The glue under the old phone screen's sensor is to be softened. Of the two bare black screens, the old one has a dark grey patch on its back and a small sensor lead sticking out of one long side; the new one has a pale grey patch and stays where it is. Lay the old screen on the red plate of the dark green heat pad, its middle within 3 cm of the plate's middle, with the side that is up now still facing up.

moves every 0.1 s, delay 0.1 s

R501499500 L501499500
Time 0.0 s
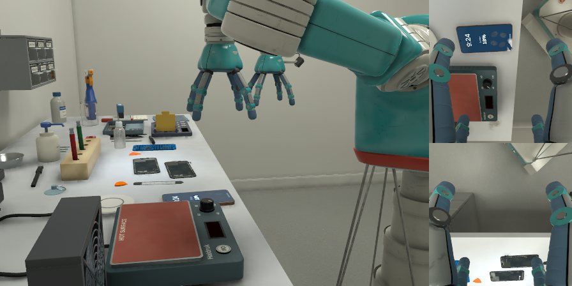C515 R541538524500600500442500419126t500427623i572500623m500572623r428500623e593493574 L505532435501600499558500581126t500573623i573500623m500427623r427500623e518491365

Li502500499r498500499
Li508500496r492500496
Li514500492r486500492
Li519500488r481500488
Li515500491r485500491
Li511500492r489500492
hold
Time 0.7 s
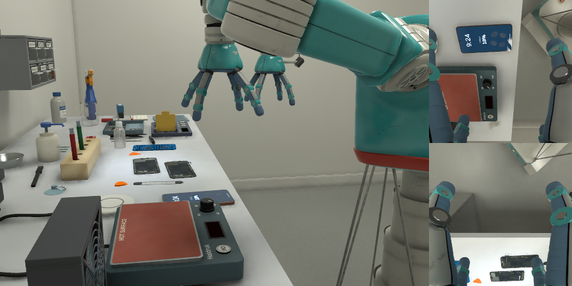C515 R541538524500600500442500419126t500427623i572500623m500572623r428500623e593493574 L505532435501600499558500581126t500573623i590500613m500427623r410500613e518491365

Li503500497r497500497
Lt500499500m500501500
L498501504500503500500t500491500m500509500
L495504512500509500500t500488500m500512500
L490509522500512500500t500489500m500511500
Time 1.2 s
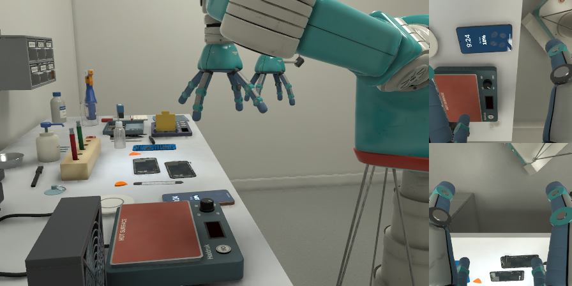C515 R541538524500600500442500419126t500427623i572500623m500572623r428500623e593493574 L504533436501600499560500580126t500570623i596500608m500430623r404500608e517492366

L487513530500513500500t500492500m500511500
L485516537500513501500t500494500m500511500e477517534
L483518542500513501500t500495500m500511500e479509538
R501498499 L481519545501513501500t500495500m500511500e481512541
L480521545501513500500t500494500m500504500e484516542
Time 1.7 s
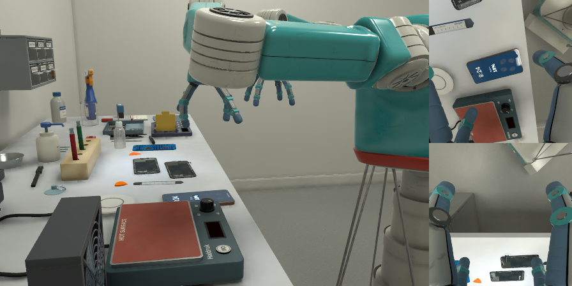C515 R541538524500600500442500419126t500427623i572500623m500572623r428500623e593493574 L497541454500600499577500563094t500556624i596500608m500448624r404500608e505502384

L481522544500513500500t500493500m500504500
L482522543500513501500t500492500
L482525542501513501500t500496500i499500501m500513499r501500501
L482527541501513501500t500501500i501500500m500502500r499500500
L484527537501513501500t500499500
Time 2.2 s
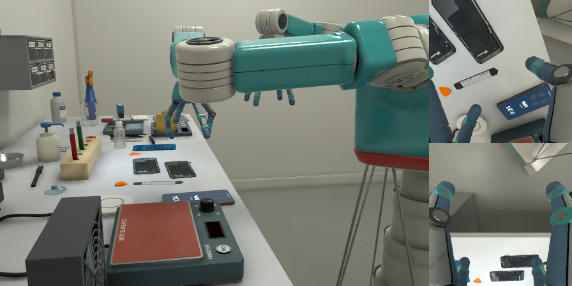C515 R541538524500600500442500419126t500427623i572500623m500572623r428500623e593493574 L486554478501600499591500542077t500546624i596500608m500456623r404500608e498511408

L487526531501513501500
L491522522500510500500i499500501
L494517514500505500500r501500501
L497510508501502501500
L499504503501501501500
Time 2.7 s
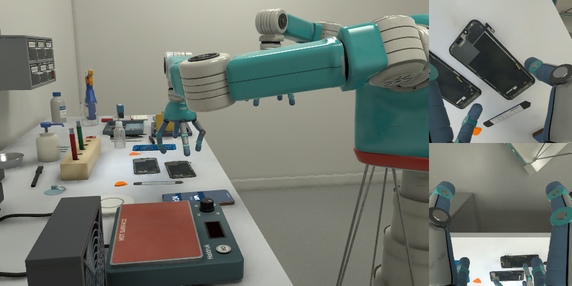C515 R541538524500600500442500419126t500427623i572500623m500572623r428500623e593493574 L480568494501600499597499524076t500545624i597500608m500456623r403500608e499517424

hold
hold
hold
hold
L501498499
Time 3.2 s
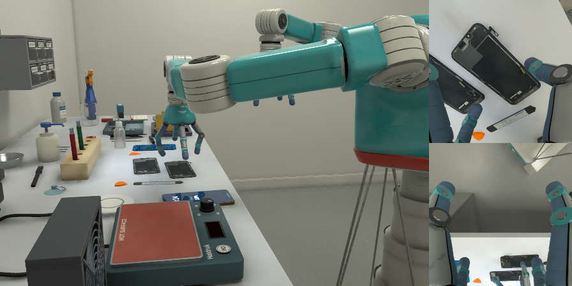C515 R541538524500600500442500419126t500427623i572500623m500572623r428500623e593493574 L479570495500600500597500523076t500545624i596500609m500456623r404500609e499518425

L501496499
hold
hold
hold
L501503502
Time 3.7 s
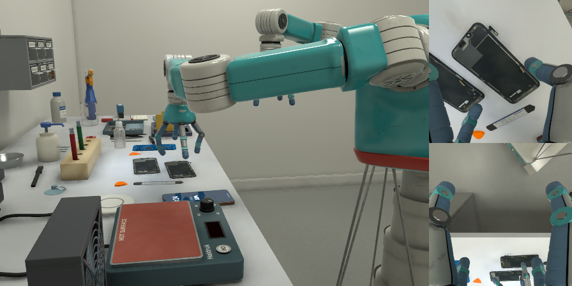C515 R541538524500600500442500419126t500427623i572500623m500572623r428500623e593493574 L480569494500600500597500523076t500545624i596500609m500456623r404500609e499517425

L501509504
L500514504
L500517502
L501515500
L500510500
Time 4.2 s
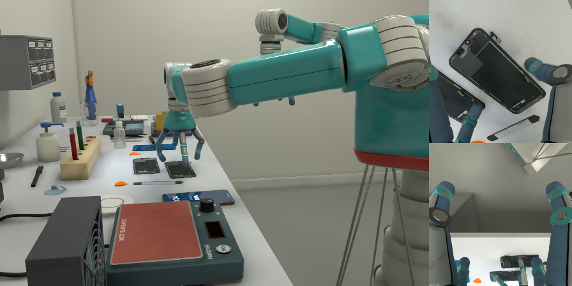C515 R541538524500600500442500419126t500427623i572500623m500572623r428500623e593493574 L480575496500600500597500523076t500545624i596500609m500456623r404500609e500520426

L500506500500500500500
L501504500
L501503500
L501502499
hold
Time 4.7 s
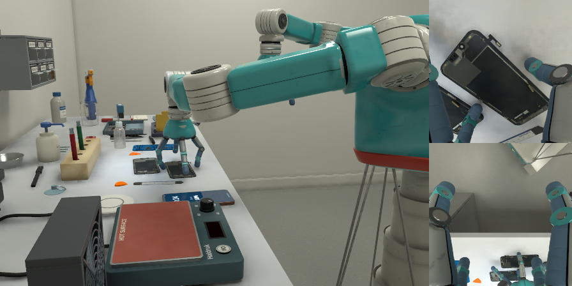C515 R541538524500600500442500419126t500427623i572500623m500572623r428500623e593493574 L479579496500600500597500523076t500545624i596500609m500456623r404500609e501522427

hold
L500501498t500496498m500504497
L499503498t500495497m500505496
L499505498m500506495
L500505498t500493495m500505495
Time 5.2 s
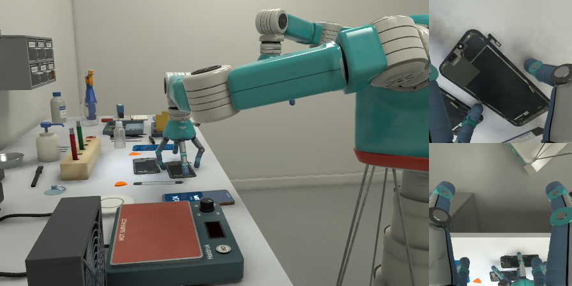C515 R541537524500600500442500419126t500427623i572500623m500572623r428500623e593493574 L479580496500600500597500523071t500544622i596500609m500459621r404500609e501523427

R500499500 L500506498t500492495m500505495
L499507499t500492495m500505495
L499506499t500494496m500505495
L499506498m500500499
Lt500496498m500500501
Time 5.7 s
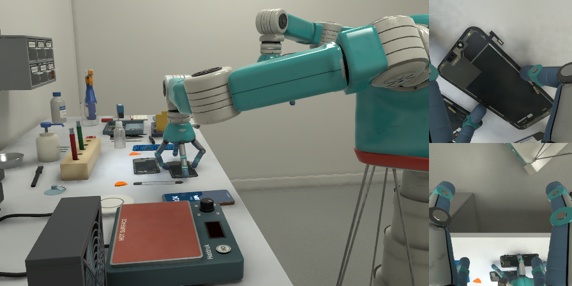C515 R541538524500600500442500419126t500427623i572500623m500572623r428500623e593493574 L479582496501600501597499523058t500537615i596500609m500466614r404500609e501523427

Lt500496502m500506499
Lt500493502i497500503m500512496r502500502
Lt500487500i495500504m500518493r505500504
Li495500504m500519492r506500505
L499504498t500485496i495500504m500520491r505500504
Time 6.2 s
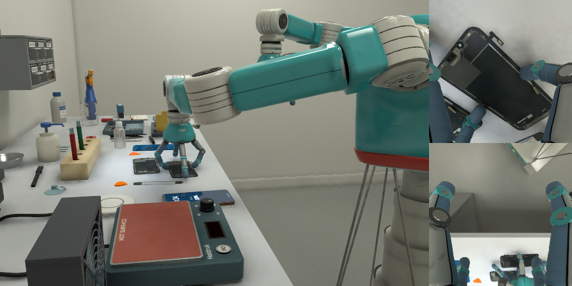C515 R541537524499600500442500419126t500427623i572500623m500572623r428500623e593493574 L479581496501600501597499523058t500537616i594500610m500465614r405500610e501523427

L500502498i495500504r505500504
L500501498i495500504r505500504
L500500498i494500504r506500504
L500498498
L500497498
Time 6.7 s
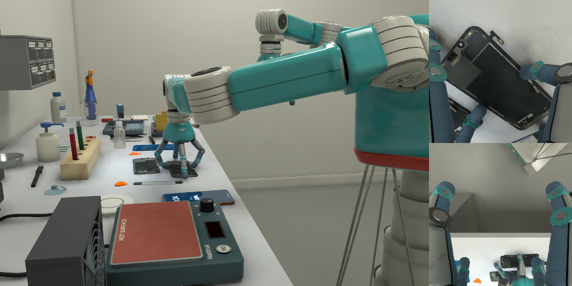C515 R541538524500600500442500419126t500427623i572500623m500572623r428500623e593493574 L479581496501600501597499523058t500537617i587500616m500466614r413500616e501523427

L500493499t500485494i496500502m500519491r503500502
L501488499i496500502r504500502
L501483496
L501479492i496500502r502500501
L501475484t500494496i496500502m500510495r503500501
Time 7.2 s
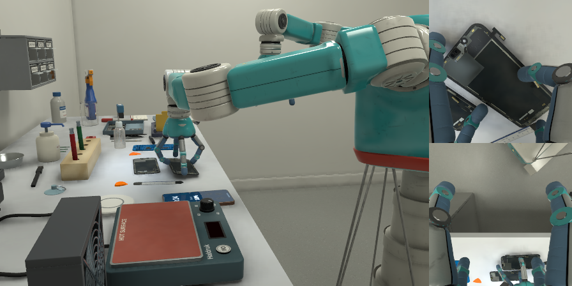C515 R541538524500600500442500419126t500427623i572500623m500572623r428500623e593493574 L479577495500600500597500523039t500528614i581500619m500476610r419500620e500521426

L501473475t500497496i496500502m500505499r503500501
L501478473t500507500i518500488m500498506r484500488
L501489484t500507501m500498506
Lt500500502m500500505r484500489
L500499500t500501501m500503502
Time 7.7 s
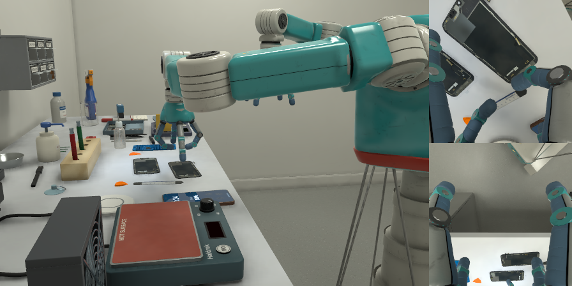C515 R541537524500600500442500419126t500427623i572500623m500572623r428500623e593493574 L479566485500600500597500523030t500527610i590500614m500483610r411500614e499516415

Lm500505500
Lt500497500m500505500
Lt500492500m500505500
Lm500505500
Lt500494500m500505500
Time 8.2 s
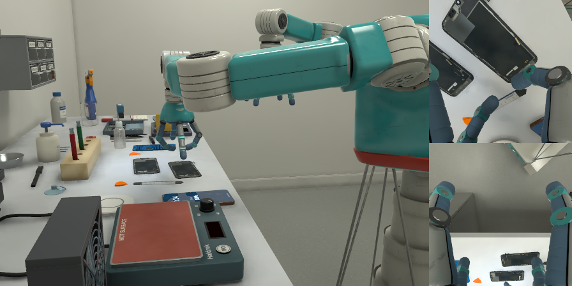C515 R541538524500600500442500419126t500427623i572500623m500572623r428500623e593493574 L479566485500600500597500523022t500523611i596500609m500488611r403500608e499516415

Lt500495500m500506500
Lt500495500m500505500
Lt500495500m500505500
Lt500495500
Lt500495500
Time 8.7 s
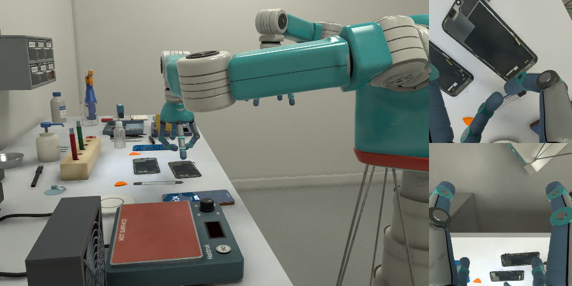C515 R541538524500600500442500419126t500427623i572500623m500572623r428500623e593493574 L479567485500600500597500523006t500514611i596500609m500495612r404500608e499516415

L501499502t500502500m500488499
L503500509500499500500t500512500m500479500
L505502517500498500500t500520501m500473501
L507504525t500520506m500471510
L507506526500499500500t500522511m500475511
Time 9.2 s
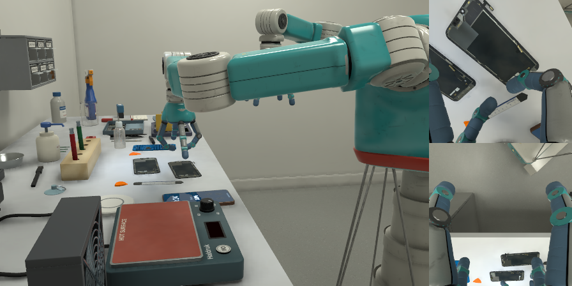C515 R541538524500600500442500419126t500427623i572500623m500572623r428500623e593493574 L480567489500600500597500524028t500522612i596500609m500481612r404500608e499516419

L505507520500498501500m500483509
L503506513
hold
hold
Lt500501500
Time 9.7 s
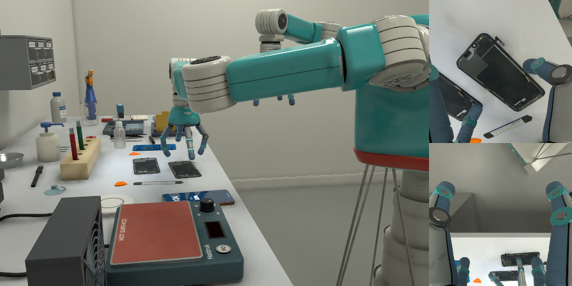C515 R541538524500600500442500419126t500427623i572500623m500572623r428500623e593493574 L482571498500600500597500526074t500543623i596500609m500456623r404500608e500518428

Lt500501500
L501500499
L501504496
L500508494
L500512494500500499500
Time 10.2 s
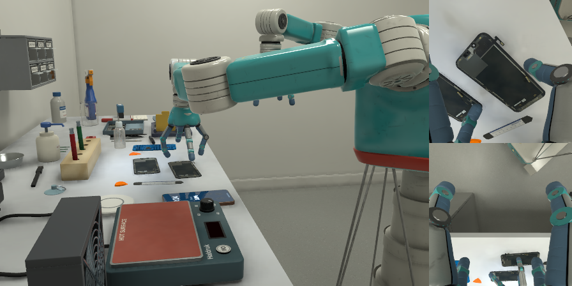C515 R541538524500600500442500419126t500427623i572500623m500572623r428500623e593493574 L482572498500600500596500526075t500544623i596500609m500456623r404500608e500519427

L501513495
L501511497
L500507499
L501505500
L501504500
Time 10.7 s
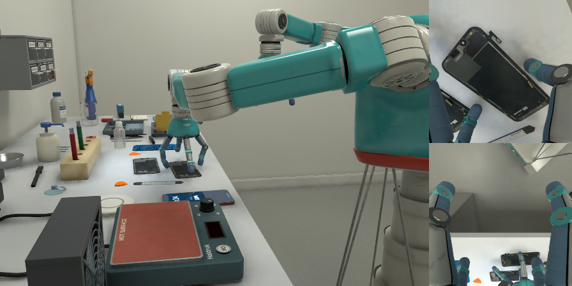C515 R541538524500600500442500419126t500427623i572500623m500572623r428500623e593493574 L482578496501600500596500526075t500544623i596500609m500456623r404500608e500522426

L501502499
L501501499
hold
hold
L500502499t500495497m500505497
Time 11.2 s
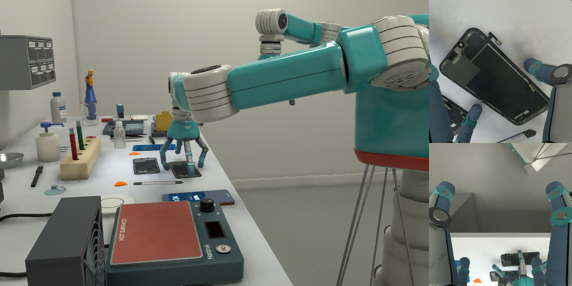C515 R541538524500600500442500419126t500427623i572500623m500572623r428500623e593493574 L482580496500600500596500526075t500544623i596500609m500456623r404500608e501522426

L500503499
L501504499t500494496m500507495
L501505500t500494495m500506495
L501506499t500494495m500506495
L500506499t500494496m500505495
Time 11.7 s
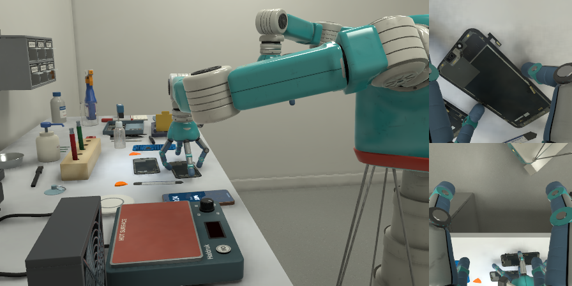C515 R541538524500600500442500419126t500427623i572500623m500572623r428500623e593493574 L482581496501600500597499526063t500539618i596500609m500463618r404500608e501523426

L500506499m500505495
Lt500497498m500503498
Lt500497501m500505499
L500504498500500501500t500495503i498500502m500512498r504500503
Lt500489501i495500504m500518495r505500504
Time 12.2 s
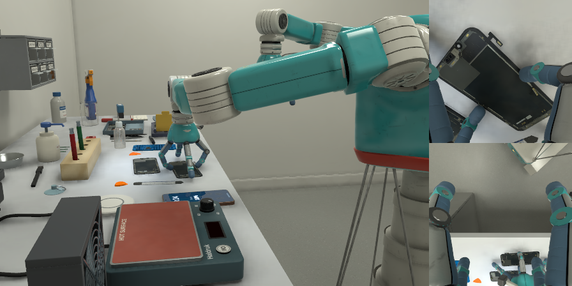C515 R541537524500600500442500419126t500427623i572500623m500572623r428500623e593493574 L482582496501600500597499526059t500536614i596500609m500464613r404500608e501523426

Lt500488499m500520493r505500504
Lt500487497i495500504m500521490r505500504
L500504498t500487495i495500504r505500504
L500502498i495500504r505500504
L500501499i494500504r506500504
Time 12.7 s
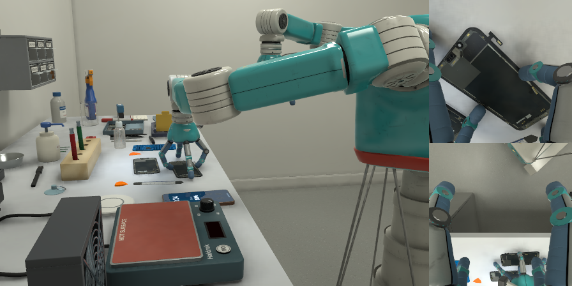C515 R541538524500600500442500419126t500427623i572500623m500572623r428500623e593493574 L482581496501600501597498526058t500536616i590500613m500464614r410500614e501523426

L500499499i494500504m500520491r506500504
L501498499
L501496499t500486495i495500503r506500503
L501494499
L500492499m500519492r505500503
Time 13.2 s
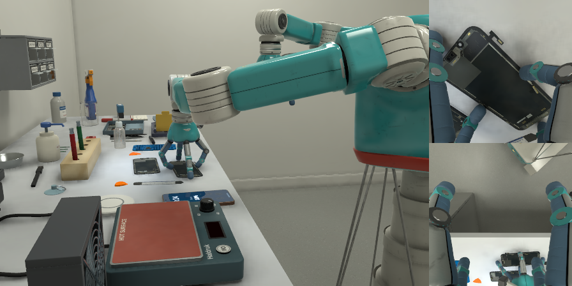C515 R541538524500600500442500419126t500427623i572500623m500572623r428500623e593493574 L482581496501600500597499526058t500537616i583500618m500465614r417500618e501523426

L500490500t500485494i498500501r506500503
L501489500
L501492500i498500501r504500502
hold
hold
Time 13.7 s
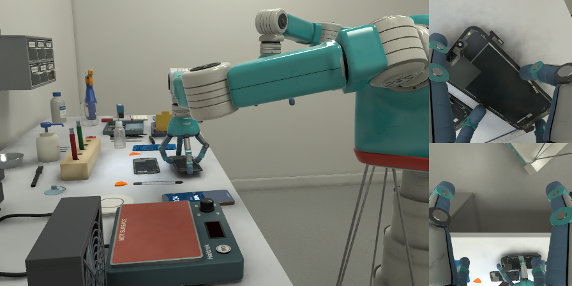C515 R541537524500600500442500419126t500427623i572500623m500572623r428500623e593493574 L482577496500600500597500526058t500537617i580500620m500465614r420500620e500521425

hold
L501493498
L501487496
L501483491
L500480485
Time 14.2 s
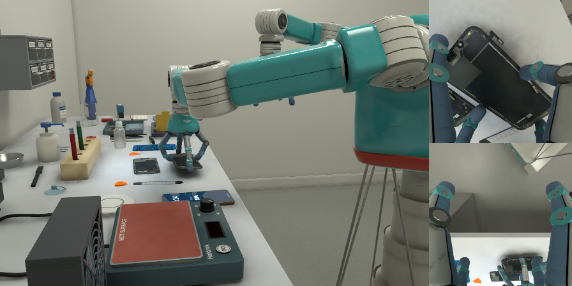C515 R541538524500600500442500419126t500427623i572500623m500572623r428500623e593493574 L482575495500600500597500526058t500537617i579500621m500465614r420500620e500520425

L500478477
L500477469500501500500i499500500m500518493
L500480461
L500483454500502500500
L500489450i498500501
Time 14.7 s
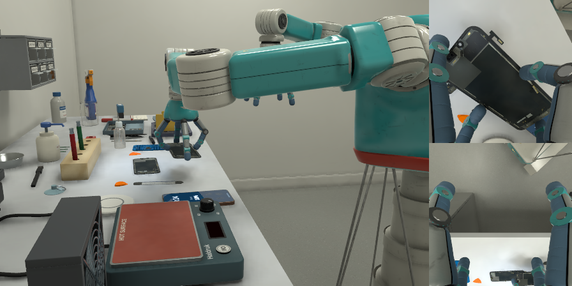C515 R541538524500600500442500419126t500427623i572500623m500572623r428500623e593493574 L481564481500600501597500525058t500537617i578500621m500465614r420500620e499514410

L500494449500502499500
L500497450
L499498450500501500500
L499499449499502500500
L500499449499502500500
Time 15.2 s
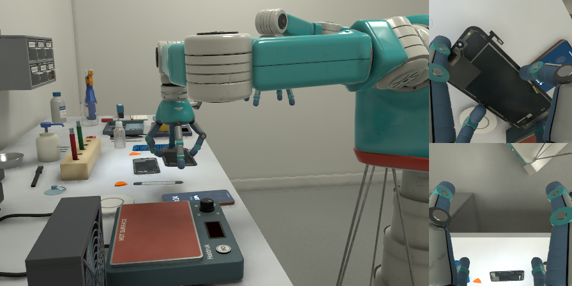C515 R541538524500600500442500419126t500427623i572500623m500572623r428500623e593493574 L481561454500600501598499522058t500536617i576500622m500465614r420500620e504507385

L500498449
L500498449500501500500
L499498449500502500500
L499499449500502500500
L499499449500502500500t500484493i499500500m500518494
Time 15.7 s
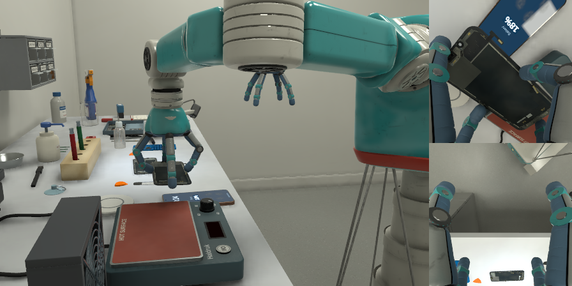C515 R541538524500600500442500419126t500427623i572500623m500572623r428500623e593493574 L480561425501600500598499519058t500536617i576500622m500465614r420500620e517495365

L500499450
L500502455499501501500
L499505462499502501500
L499506470
L500507476
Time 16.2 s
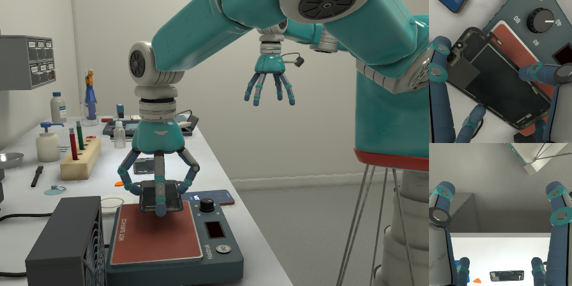C515 R541538524500600500442500419126t500427623i572500623m500572623r428500623e593493574 L479563400500600500599500516058t500536616i576500621m500464615r420500620e530480357

L501507484
L500505491
L500502496
hold
hold
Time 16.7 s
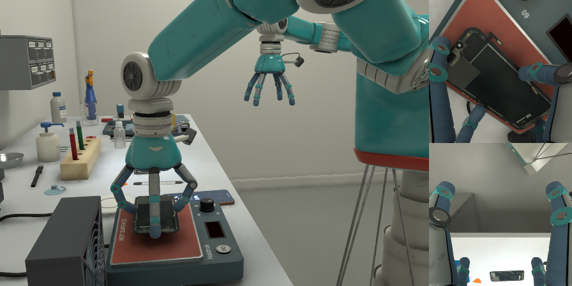C515 R541538524500600500442500419126t500427623i572500623m500572623r428500623e593493574 L479566393500600500599500515058t500536616i576500621m500464615r420500620e532478357

hold
L501500500
L501502500
L501503499
L500503499
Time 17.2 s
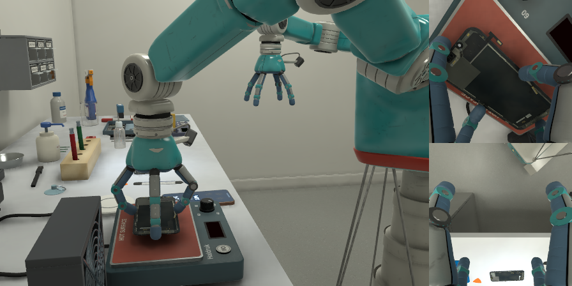C515 R541538524500600500442500419126t500427623i572500623m500572623r428500623e593493574 L479567393500600500599500515058t500536616i576500621m500464615r420500620e532478357

L500503500
L501503500
L501503499
L501503499
L500503500
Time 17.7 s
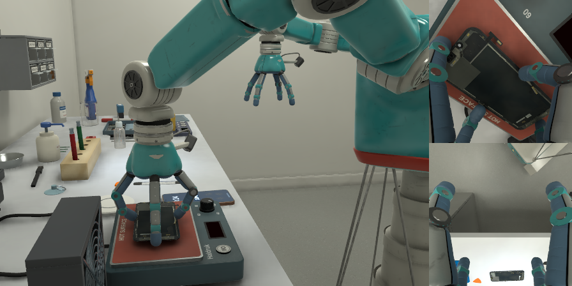C515 R541538524500600500442500419126t500427623i572500623m500572623r428500623e593493574 L479569392500600500599500515058t500536616i576500621m500464615r420500620e531480357

L500503500
L501503500
L501498500
hold
L500499500
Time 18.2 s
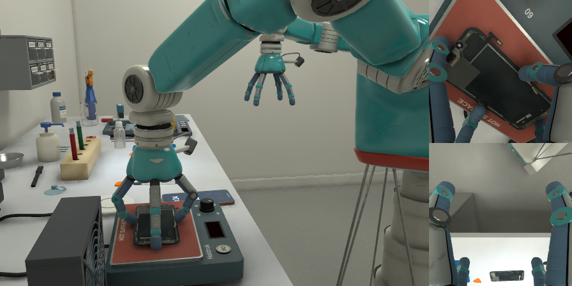C515 R541537524500600500442500419126t500427623i572500623m500572623r428500623e593493574 L479570392500600500599500515058t500535616i576500621m500464615r420500620e531480357

hold
hold
hold
L501497499t500488495m500516495r503500501
L501495499t500495498m500506498r501500501
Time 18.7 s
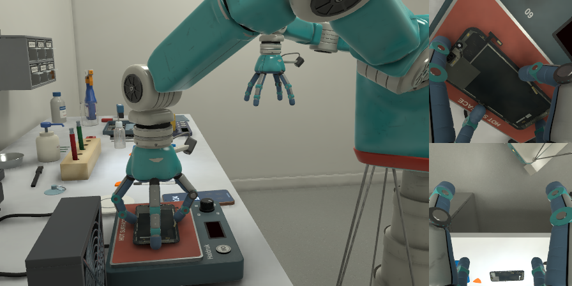C515 R541538524500600500442500419126t500427623i572500623m500572623r428500623e593493574 L479570393500600500599500515058t500535616i576500621m500464615r420500620e530480357

L501492500500500500500t500501501i501500500m500499501r499500500
L500488500i501500500m500498502r500500501
L500483500t500504504i499500500m500496504r501500500
L501478500t500507506i507500496m500491507r495500497
L503470500t500514505i512500493m500486506r494500496
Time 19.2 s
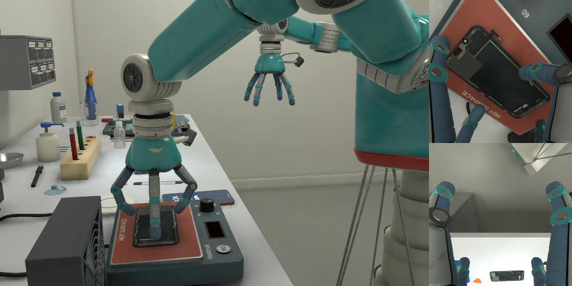C515 R541538524500600500442500419126t500427623i572500623m500572623r428500623e593493574 L479566393500600500599500516061t500537618i577500621m500462617r418500620e532478357

L505465501t500511503i514500492r487500491
L509465504t500508501i513500492r489500491
L513467506i509500494
L516473507i506500495r494500495
L517480508
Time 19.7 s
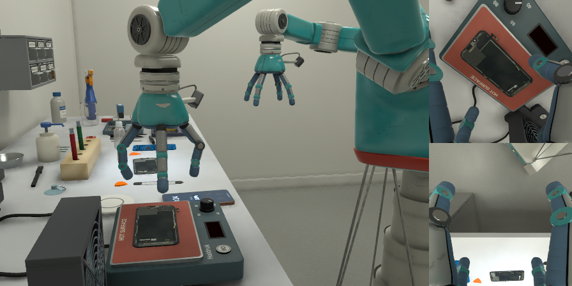C515 R541538524500600500442500419126t500427623i572500623m500572623r428500623e593493574 L482549394500600500599500515089t500551623i593500611m500449623r409500613e539468357

L515486507
L512490505r497500497
L507494503
hold
hold
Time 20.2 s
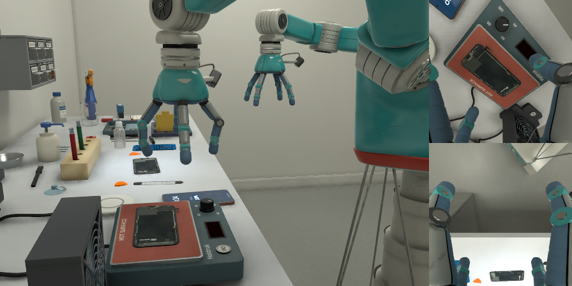C515 R541538524500600500442500419126t500427623i572500623m500572623r428500623e593493574 L489542397500600500599500515089t500551623i596500609m500449623r406500610e544463358

Lr498500498
Lr498500498
hold
Lr498500498
Lr498500498
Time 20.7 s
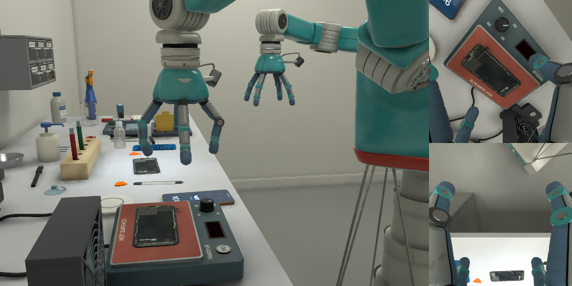C515 R541538524500600500442500419126t500427623i572500623m500572623r428500623e593493574 L489542397500600500599500515089t500551623i596500609m500449623r408500612e544463358

Lr498500498
Lr498500498
hold
hold
Lr496500497
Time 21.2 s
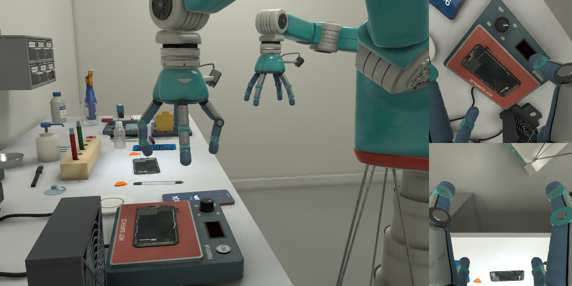C515 R541538524500600500442500419126t500427623i572500623m500572623r428500623e593493574 L489542397500600500599500515089t500551623i596500609m500449623r410500614e544463358

hold
hold
Lr497500497
Lr497500497
Lr497500497
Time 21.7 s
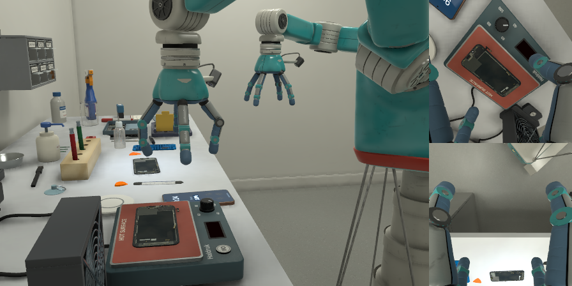C515 R541538524500600500442500419126t500427623i572500623m500572623r428500623e593493574 L489542397500600500599500515089t500551623i596500609m500449623r406500611e544463358

Lr498500498
hold
hold
Lr498500498
Lr496500496
done
